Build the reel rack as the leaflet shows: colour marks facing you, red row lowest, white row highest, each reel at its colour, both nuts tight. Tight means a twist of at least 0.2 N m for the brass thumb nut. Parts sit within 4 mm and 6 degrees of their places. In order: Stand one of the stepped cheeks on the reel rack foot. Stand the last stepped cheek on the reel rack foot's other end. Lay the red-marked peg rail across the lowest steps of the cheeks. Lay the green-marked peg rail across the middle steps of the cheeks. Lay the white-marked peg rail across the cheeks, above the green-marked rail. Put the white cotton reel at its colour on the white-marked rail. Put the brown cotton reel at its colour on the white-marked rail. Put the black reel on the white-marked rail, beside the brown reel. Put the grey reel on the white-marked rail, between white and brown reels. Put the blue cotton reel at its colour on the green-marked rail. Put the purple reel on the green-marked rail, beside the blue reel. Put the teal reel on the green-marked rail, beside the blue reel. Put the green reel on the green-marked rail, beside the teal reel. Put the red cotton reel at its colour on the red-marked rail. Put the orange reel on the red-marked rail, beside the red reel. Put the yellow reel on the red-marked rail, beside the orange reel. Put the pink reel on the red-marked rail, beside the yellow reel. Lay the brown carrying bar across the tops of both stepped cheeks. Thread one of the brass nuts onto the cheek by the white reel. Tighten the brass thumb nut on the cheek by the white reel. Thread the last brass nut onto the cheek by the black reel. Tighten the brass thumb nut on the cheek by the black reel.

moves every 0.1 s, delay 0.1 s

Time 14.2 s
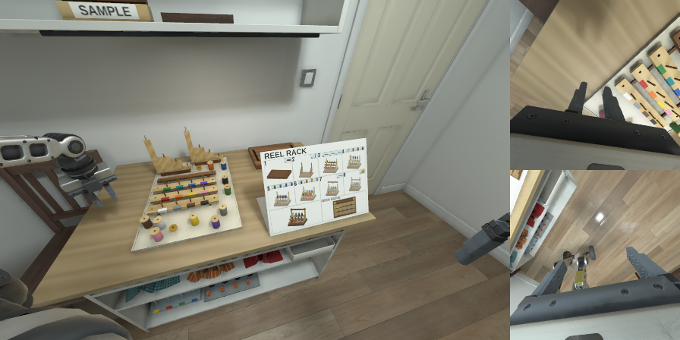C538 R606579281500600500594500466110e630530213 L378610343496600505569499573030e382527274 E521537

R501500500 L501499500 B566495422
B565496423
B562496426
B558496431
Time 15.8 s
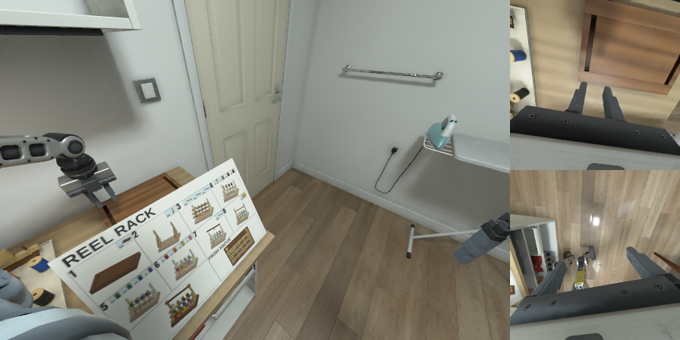C538 R606579281500600500594500466110e630530210 L378609343495600504568500573030e383527276 E521537

B501500432
R501500500 B501500434
B500500440
B500500450
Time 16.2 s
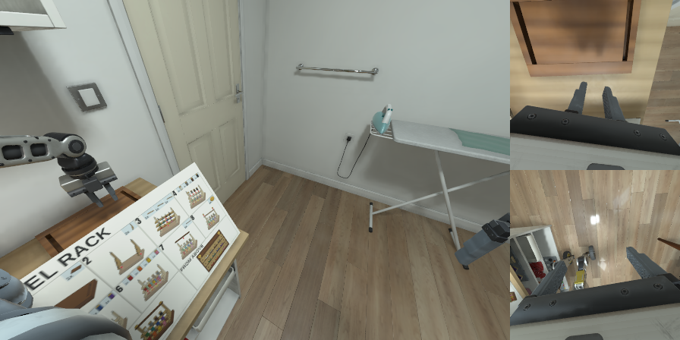C538 R606579281500600500594500466110e630530213 L378609343495600504569500573030e381527274 E521537

R499499500 L499500499 B500500463
R499500501 B500500479
R499500501 L499501499
R499500501 L498500499
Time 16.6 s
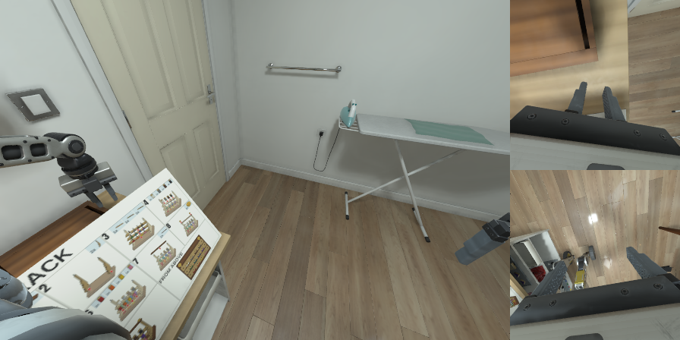C538 R606579281500600500594500466110e630530213 L378609343495600504569500573030e381527274 E521537

hold
L500500500
hold
hold
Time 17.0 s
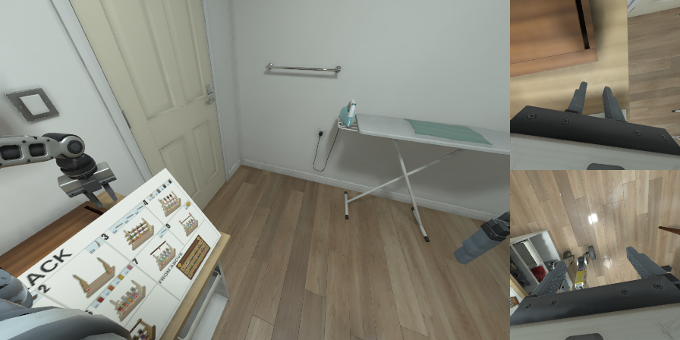C538 R606579281500600500594500466110e630530214 L378609343495600504569500573030e381527274 E521537

hold
E506500
E526500
E558500
E592499
E620499
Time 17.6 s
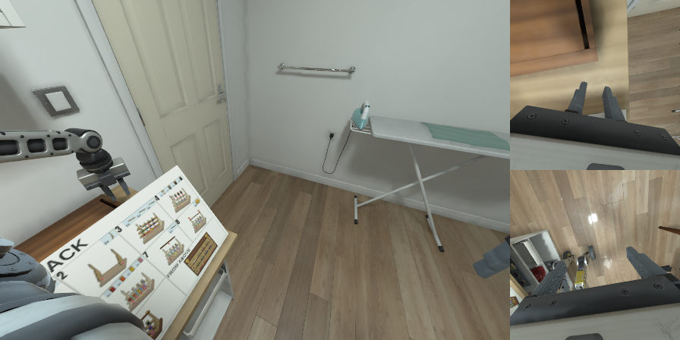C538 R611579271500600500590500457110e628530201 L389609354496600505575500566030e386527285 E527537

E636499
E638499
E627499
E603500
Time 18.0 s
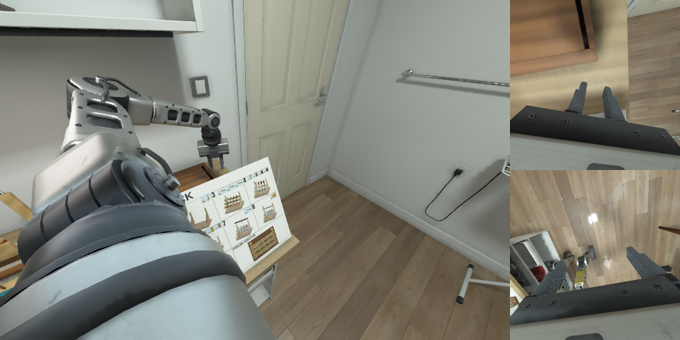C538 R618579208500600500554500416110e596530140 L472610395499600506599500517030e434527337 E558537

E569500
hold
hold
hold
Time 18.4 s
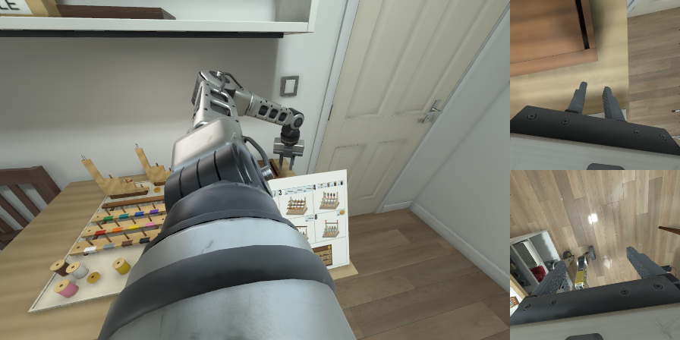C538 R604579168500600500521500402110e559530112 L534610394501600506598500480030e478527354 E579537

hold
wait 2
L500499501
L500495503500498500500
L500493506500496500500
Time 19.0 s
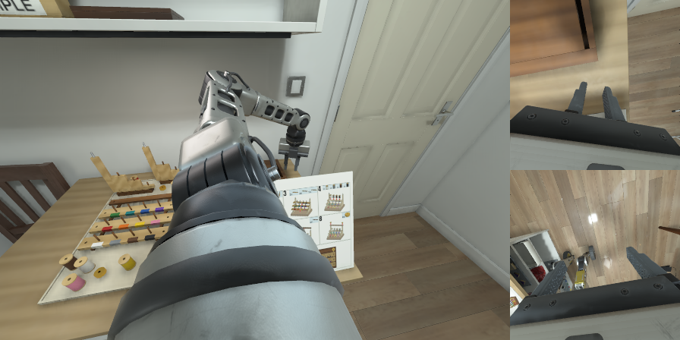C538 R603579166500600500519500402110e557530111 L537609394501600506598500479030e480527355 E580537

L500502514501492500500
L499515521501489500500
L499523526501486500500
L499525528501485500500
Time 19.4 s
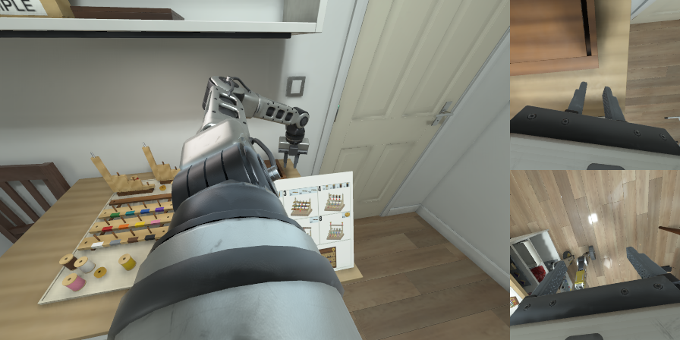C538 R603579166500600500519500402110e557530111 L537611400501600507599500490030e482531356 E580537

L499524527501485500500
L500522525501486500500
L500521519501489500500
L500519513501493500500
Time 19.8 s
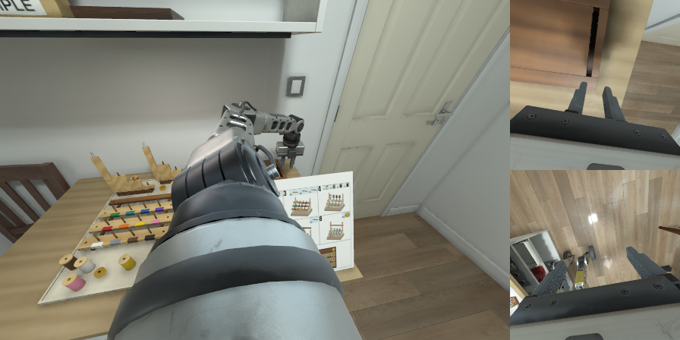C538 R603579166500600500519500402110e557530111 L536621411499600507599500512030e490546356 E580537

L499514507
L500509502501499500500
hold
hold
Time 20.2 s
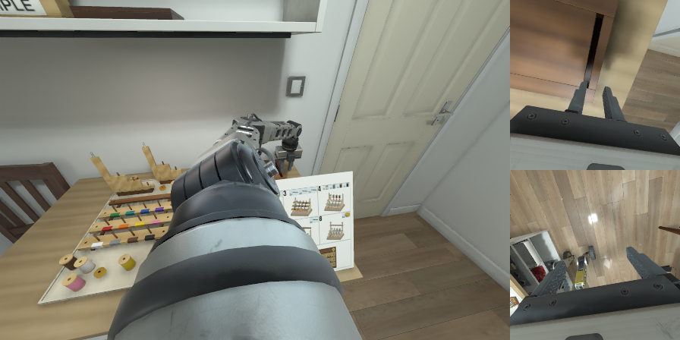C538 R603579166500600500519500402110e557530111 L536628414498600508598500519030e495552355 E580537

hold
L500500500
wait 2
L501507501
L501512501
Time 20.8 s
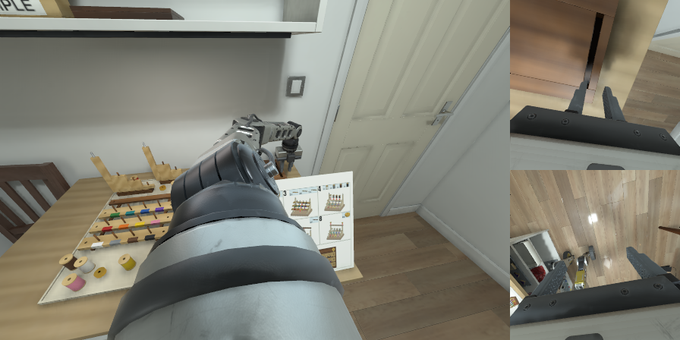C538 R603579166500600500519500402110e557530111 L536628415498600509598500519030e496553355 E580537

L502512501
L501508501
L500507500
L500508500
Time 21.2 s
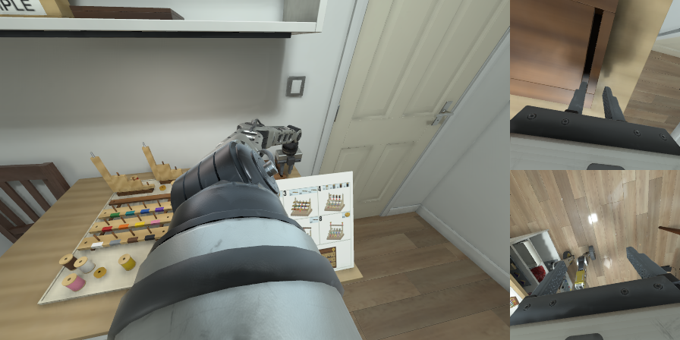C538 R603579166500600500519500402110e557530111 L536632415498600508598500519030e498556354 E580537

L500510500
L500510500
L500509500
L500507500
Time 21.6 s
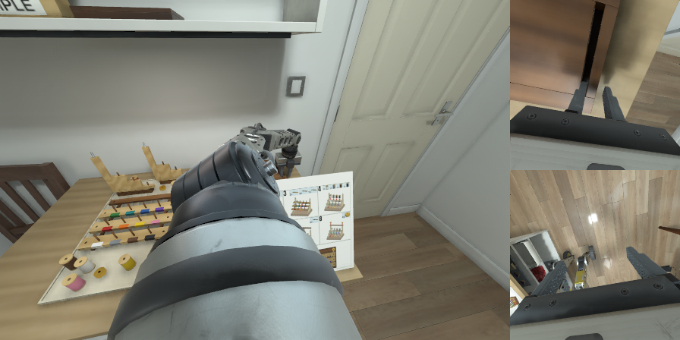C538 R603579166500600500519500402110e557530111 L536637415498600508598500519030e500558353 E580537

L500505500
hold
hold
hold
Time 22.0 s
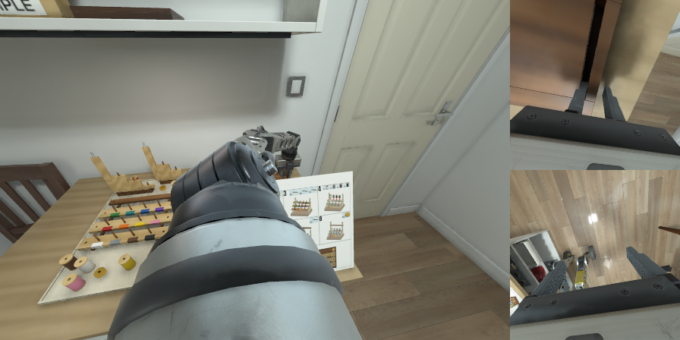C538 R603579166500600500519500402110e557530111 L536639415498600508598500519030e502560352 E580537

hold
L500500494500502500500
L500500486500504500500
L500500483500505500500
L500500480499506500500
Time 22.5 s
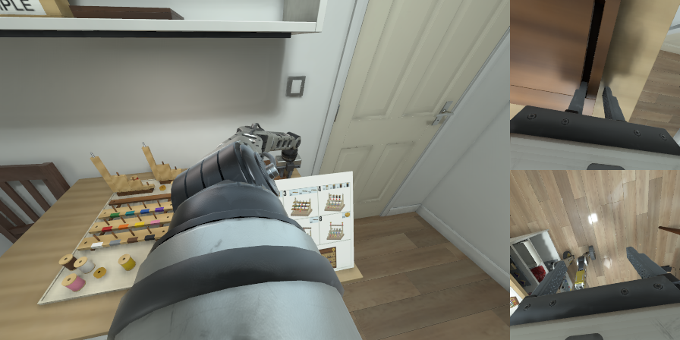C538 R603579166500600500519500402110e557530111 L536638412499600510599500515030e497558353 E580537

L500501478499506500500
L501501478499505500500
L501502481498504500500
L501502485498503499500
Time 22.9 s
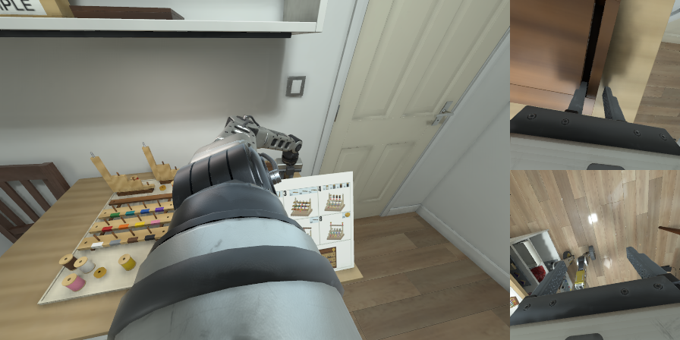C538 R603579166500600500519500402110e557530111 L536638405499599510600500506030e490552355 E580537

L501503490
L501503494
L501503499
L500502503
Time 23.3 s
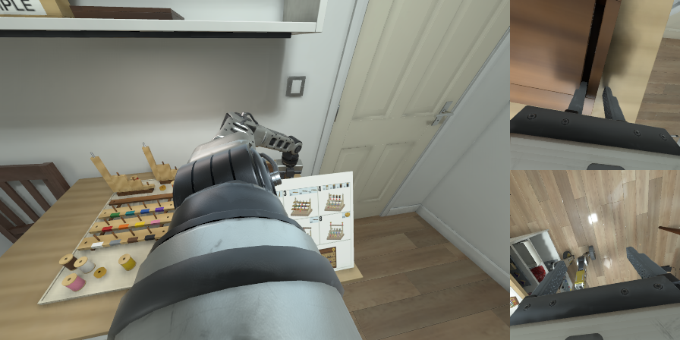C538 R603579166500600500519500402110e557530111 L536638403500600510600499504030e488550355 E580537

L500501504
hold
hold
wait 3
L500498500
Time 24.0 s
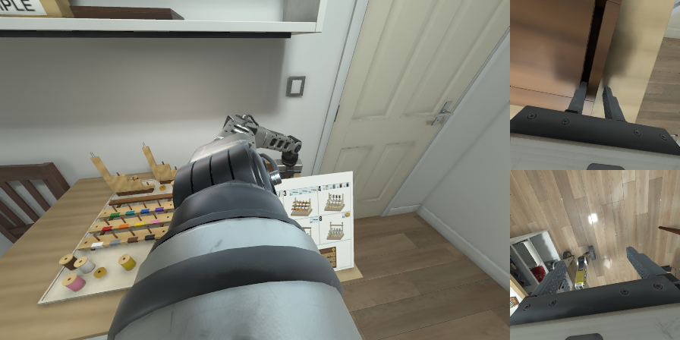C538 R603579166500600500519500402110e557530111 L536639404500600509600499505030e489551355 E580537

L499489500
L498478500
L495475502
L489478504
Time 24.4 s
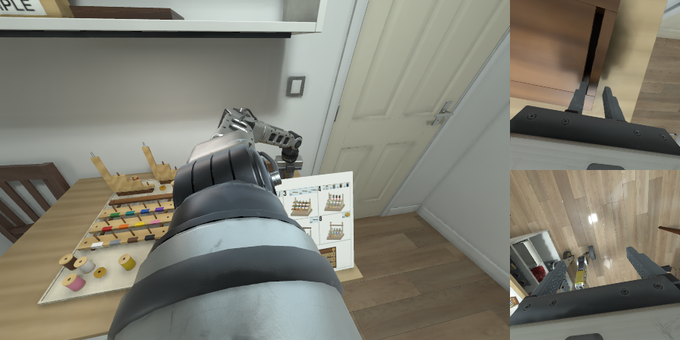C538 R603579166500600500519500402110e557530111 L535632404500600509600499505030e487547355 E580537

L479484506
L472488508
L471490509
L474491508
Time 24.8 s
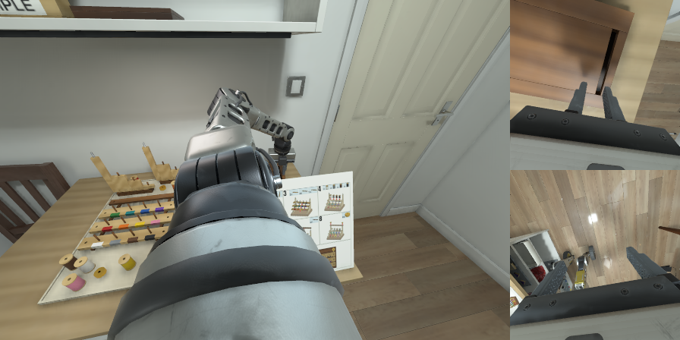C538 R603579166500600500519500402110e557530111 L524625407500600509600499505030e483533356 E580537

L481494506500500501500
L488496504
hold
hold
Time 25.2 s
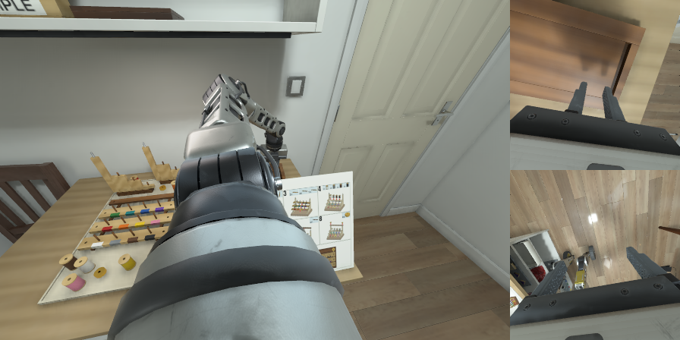C538 R603579166500600500519500402110e557530111 L518623409500600509600500505030e482529355 E580537

hold
B497500500
B486500500
B472500500
B459500501
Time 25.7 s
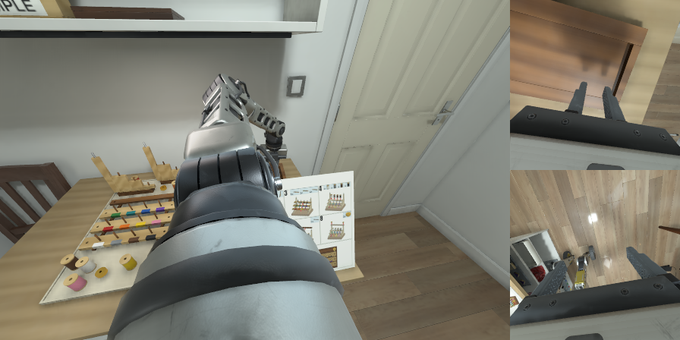C538 R602580167500600500519500402110e554530111 L518623409499600509600501505030e479529355 E580537

B449500501
L499500500 B443500500
B441500500
B443500500
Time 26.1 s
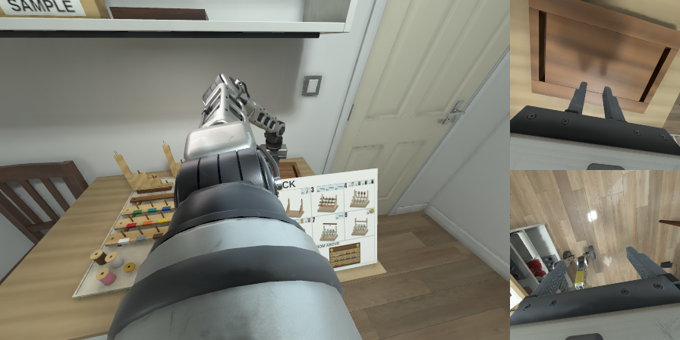C538 R603579166500600500519500402110e557530111 L518623409499600509600500505030e482529355 E580537

B450500500
B460500500
B473500501
B487500500
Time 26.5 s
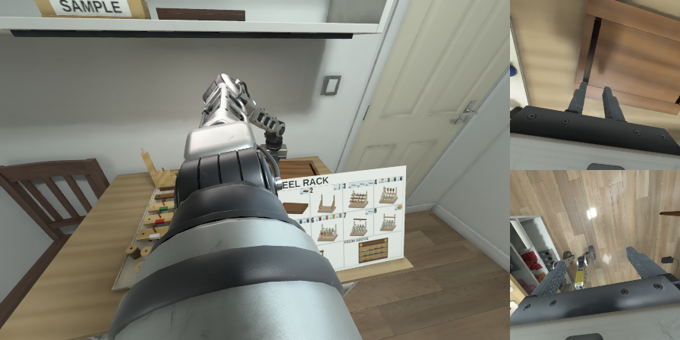C538 R603579166500600500519500402110e556530111 L519623409500600509600500505030e482529355 E580537

hold
hold
hold
hold
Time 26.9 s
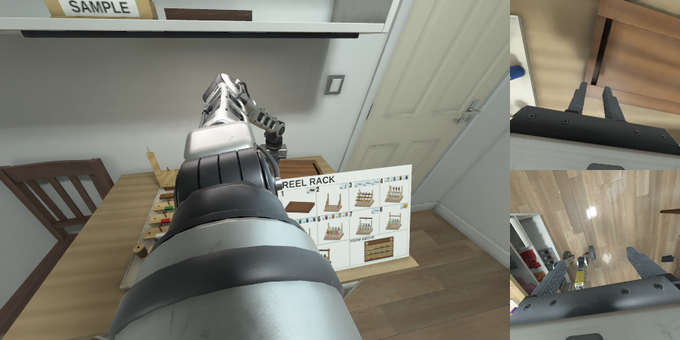C538 R602579166500600500519500402110e556530111 L518623409499600509600500505030e482529355 E580537

hold
hold
hold
hold
Le498502500
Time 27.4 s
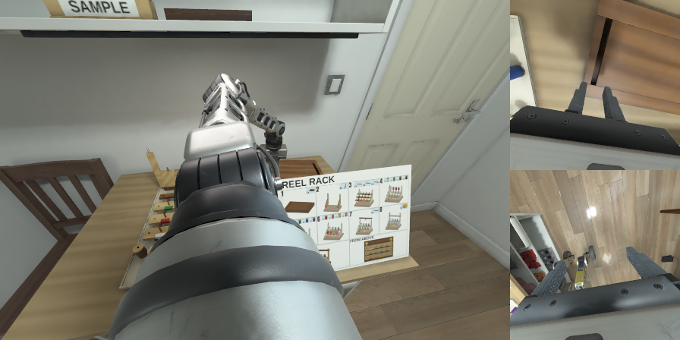C538 R603579166500600500519500402110e557530111 L518623409499600509600500505030e482529355 E580537

Le495506500
hold
Le496505500
hold
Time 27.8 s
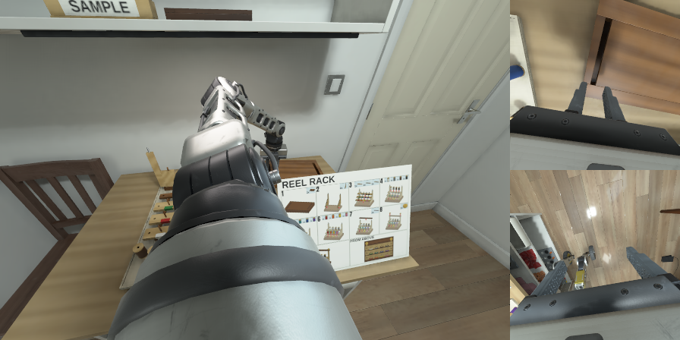C538 R603579166500600500519500402110e557530111 L518623409499600509600500505030e480531355 E580537

hold
Le496503500
hold
Le496504500
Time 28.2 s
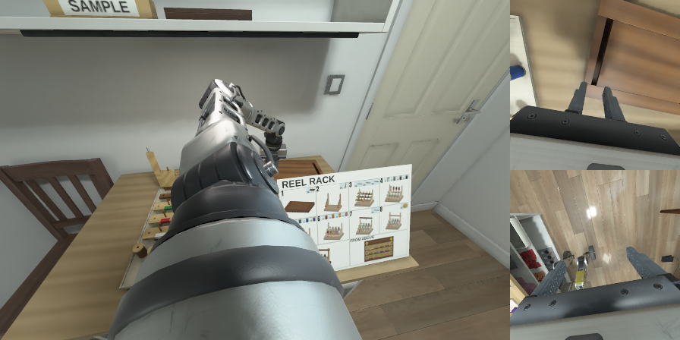C538 R603579166500600500519500402110e557530111 L518623409500600509600500505030e479532355 E580537

hold
Re500500499 Le497505500
hold
hold
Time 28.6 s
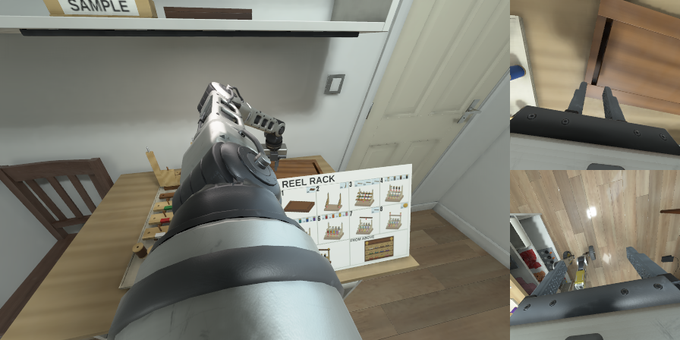C538 R603579166500600500519500402110e557530111 L519622409500600509600500505030e478534355 E580537

Re500500499 Le497504500
hold
hold
hold
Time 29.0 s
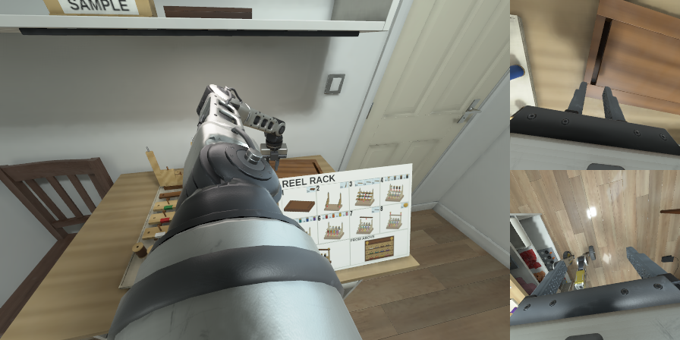C538 R603578166500600500519500402110e557529111 L518622409499600509600500505030e478534355 E580537

hold
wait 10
Re501500500 Le484536494
hold
hold
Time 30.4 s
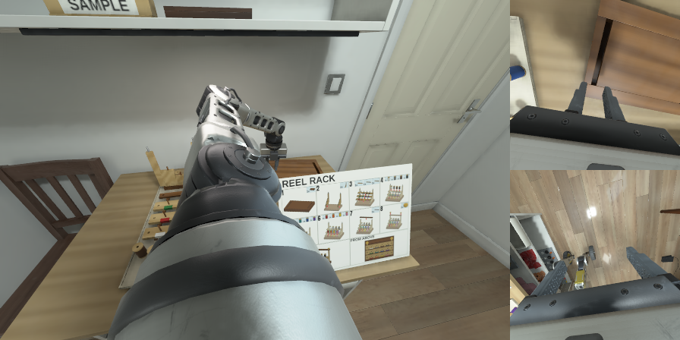C538 R603578166500600500519500402110e557529111 L518621410499600510600500505030e477535355 E580537

hold
hold
L505504495
L499501497499501499500
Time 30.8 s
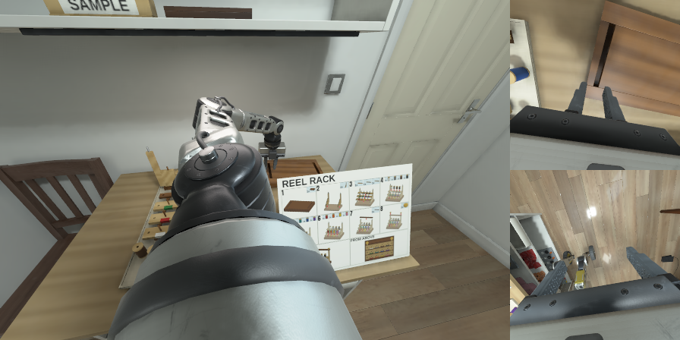C538 R603578166500600500519500402110e557529111 L517622410499600510600501505030e473542353 E580537

L493509498499501499500e499498500
L493518499499501499500e507491503
L496518500e508494503
L498512500500500500500e506497502
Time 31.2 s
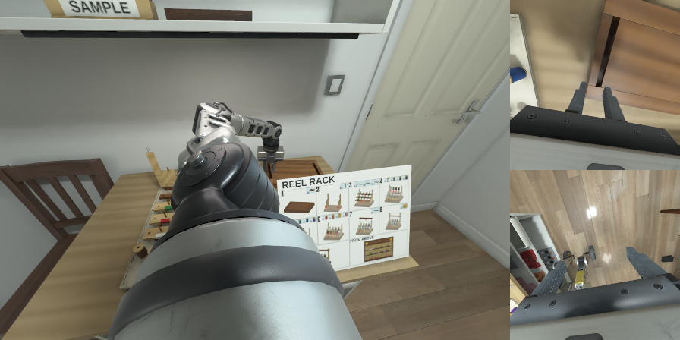C538 R603580166500600500519500402110e557530111 L515628409500600508600500504030e474543354 E580537

L500505500
hold
hold
hold
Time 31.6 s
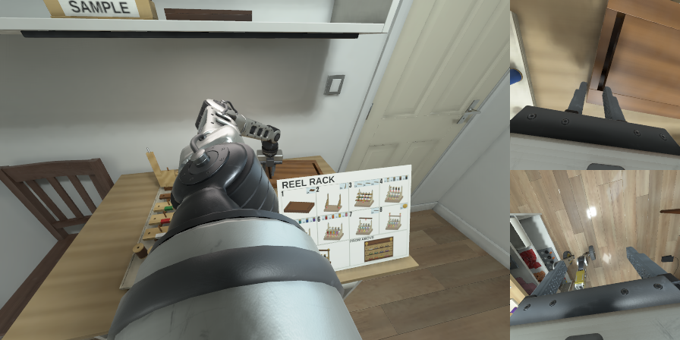C538 R603579166500600500519500402110e557530111 L515630409500600508600500504030e475542354 E580537

hold
L498504502
L495507504
L495506504
L497505503
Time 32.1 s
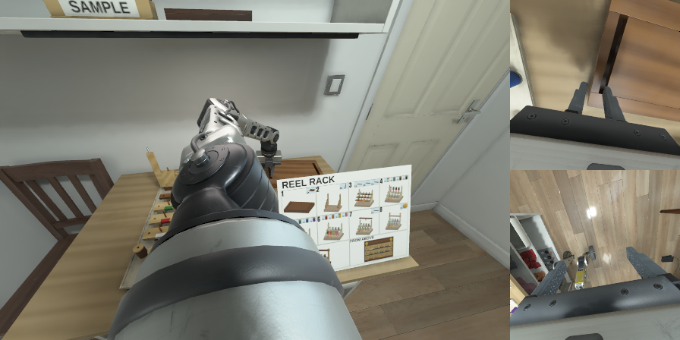C538 R603579166500600500519500402110e557530111 L514632410500600508600500504030e477542354 E580537

L499506502
L500508501501499501500
L500509500
L500510499500500500500
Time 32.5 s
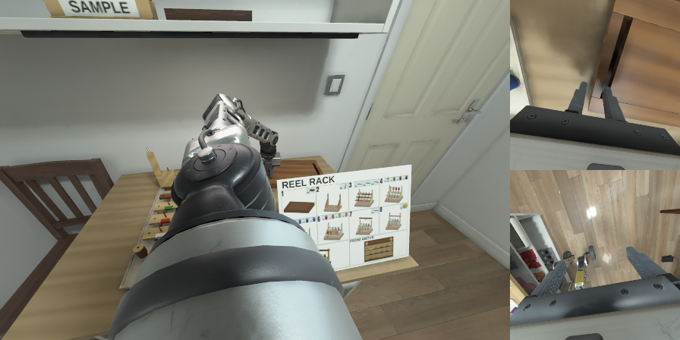C538 R603579166500600500519500402110e557530111 L513635410499600509600500505030e480540355 E580537

L500509500
L500508500
L500505500
hold
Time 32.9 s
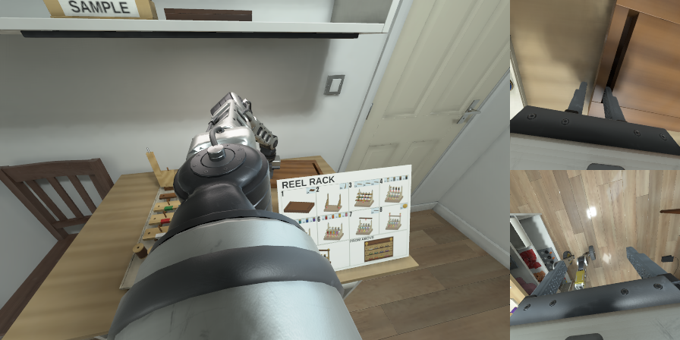C538 R603579166500600500519500402110e557530111 L513639410500600508600500504030e485539356 E580537

hold
L501500493500498500500
L503500486500496500500
L504499483500495500500
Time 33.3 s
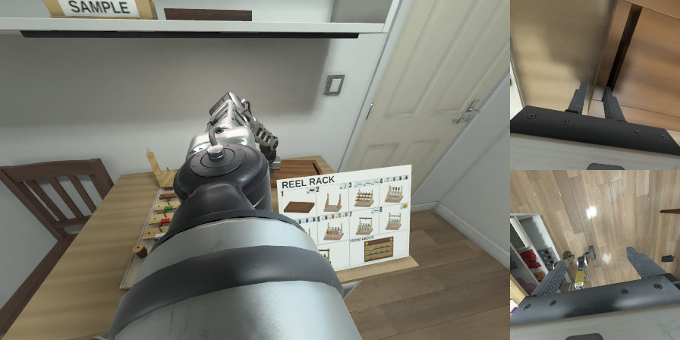C538 R603579166500600500519500402110e557530111 L513639409499600509600500506030e484539356 E580537

L504500480499495500500
L505500480499495500500e489497499
L505500480499495500500e492496500
L504500483499496500500e494496500
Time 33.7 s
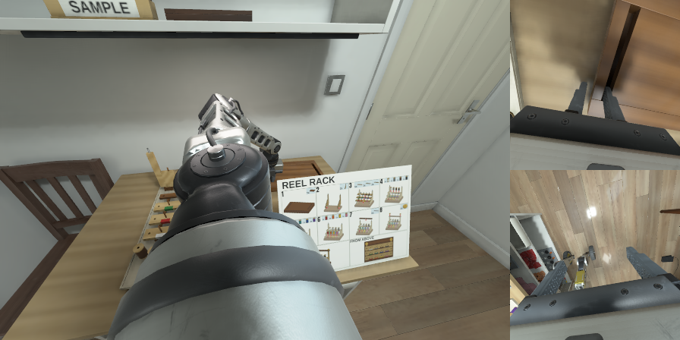C538 R603580166500600500519500402110e557530111 L515639402499600509599500515030e478540355 E580537

L503501486499497500500
L502501491
hold
L500501501
